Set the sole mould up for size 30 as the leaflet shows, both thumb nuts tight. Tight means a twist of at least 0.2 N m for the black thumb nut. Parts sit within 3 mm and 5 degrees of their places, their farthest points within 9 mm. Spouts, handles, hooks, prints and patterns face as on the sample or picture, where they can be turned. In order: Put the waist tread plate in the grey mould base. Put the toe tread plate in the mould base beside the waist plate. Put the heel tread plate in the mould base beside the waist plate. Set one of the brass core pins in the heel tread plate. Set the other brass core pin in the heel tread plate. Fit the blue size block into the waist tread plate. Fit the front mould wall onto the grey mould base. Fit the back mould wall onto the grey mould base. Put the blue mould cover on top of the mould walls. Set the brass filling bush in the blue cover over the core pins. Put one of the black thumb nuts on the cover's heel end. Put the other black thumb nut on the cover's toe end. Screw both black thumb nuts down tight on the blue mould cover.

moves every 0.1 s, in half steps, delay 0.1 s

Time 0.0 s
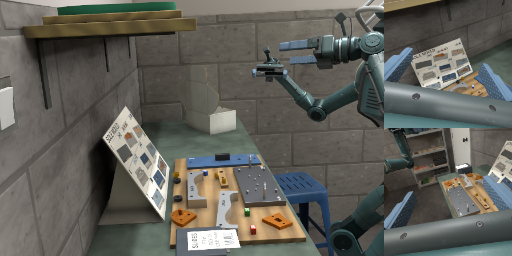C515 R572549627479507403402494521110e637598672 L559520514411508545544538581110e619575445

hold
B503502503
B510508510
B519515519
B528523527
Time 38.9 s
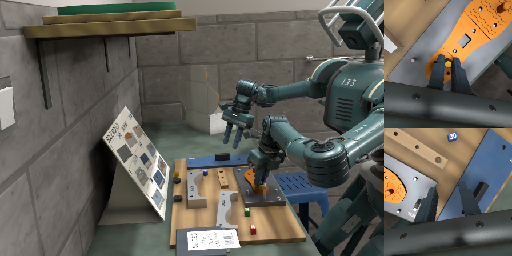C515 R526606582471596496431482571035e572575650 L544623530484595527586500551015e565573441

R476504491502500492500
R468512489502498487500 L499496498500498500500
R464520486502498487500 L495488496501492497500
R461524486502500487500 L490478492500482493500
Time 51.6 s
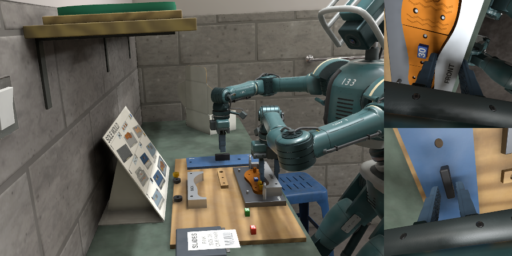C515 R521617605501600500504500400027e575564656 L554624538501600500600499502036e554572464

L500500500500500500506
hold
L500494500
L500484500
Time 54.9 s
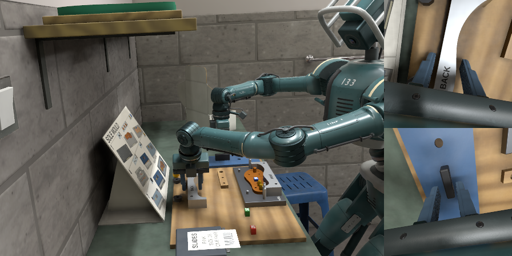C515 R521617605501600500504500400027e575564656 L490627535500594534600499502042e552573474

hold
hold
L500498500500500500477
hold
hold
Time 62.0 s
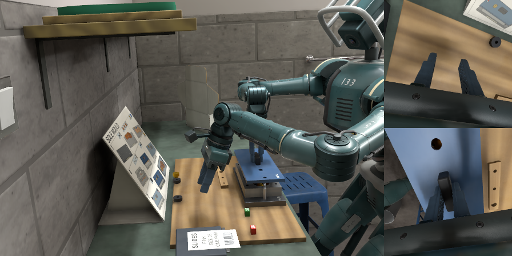C515 R544607543501600501400501499015e550561617 L498607491466594503487493599038e567567435

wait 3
R501492502 L503500501
hold
hold
L500498500
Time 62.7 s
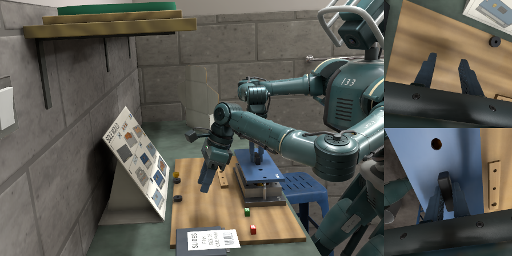C515 R544607543501600501400501498015e550561617 L498607491466594503488493599038e567567435

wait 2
R501500502498500501500
R501504502
R502508503 L501500502
R501510502
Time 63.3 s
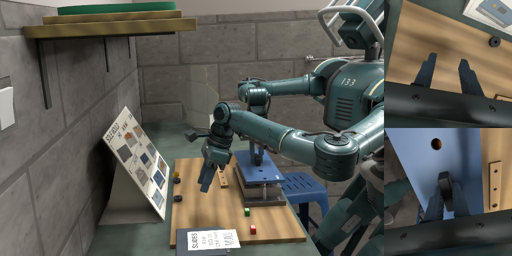C515 R545609544500600500400500498015e550562618 L498607491466594503488493599038e567567435

R500514500
R500514500
R500512500
R500510500501502502500
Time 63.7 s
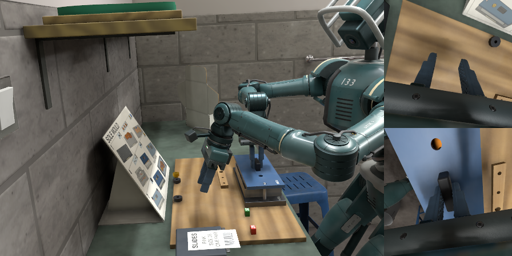C515 R545613544501600500400501498015e550564618 L498607492466594503488493599038e567567435

R500508500
R503506501500500500500
hold
hold
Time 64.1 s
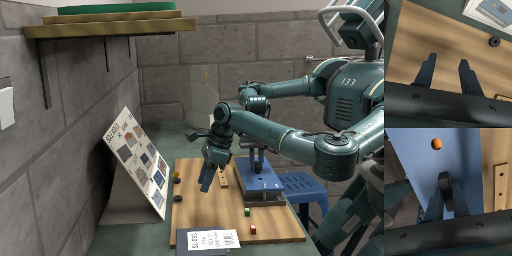C515 R544615544500600501400500499015e551565618 L498607492466594503488493599038e567567435

R501504502500500500519
R501500502
hold
R500496500
R500484500
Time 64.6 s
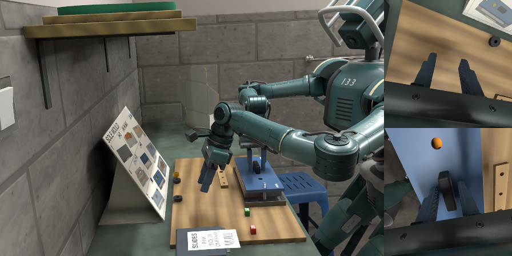C515 R545615544500600501400500499034e551565618 L498607492466594503488493599038e567567435

R494468501500502500500
R471454510498512504500
R445446521495524508500
R422462532493534509500
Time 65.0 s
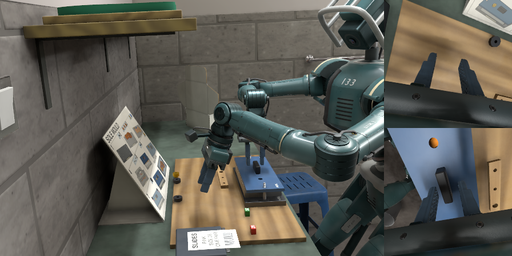C515 R542608545499600500400499503034e550562619 L498607491466594503488493599038e567567435

R404482538490542511500
R396500540488544512500
R396512540487544510500
R398520539487544510500
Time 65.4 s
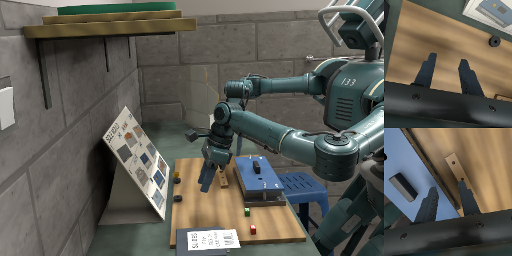C515 R522603552491599494406493533034e552560625 L498607492466594503488493599038e567567435

R398524539486542511500
R398528539484542509500
R400534538483542507500
R406536534483538507500
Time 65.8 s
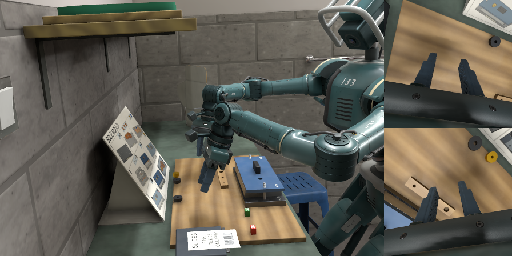C515 R496609562481597487425494566034e554565627 L498607492466594503488493599038e567567435

R414538532485536506500
R429536526487530505500
R446534518491522505500
R467526510493512504500
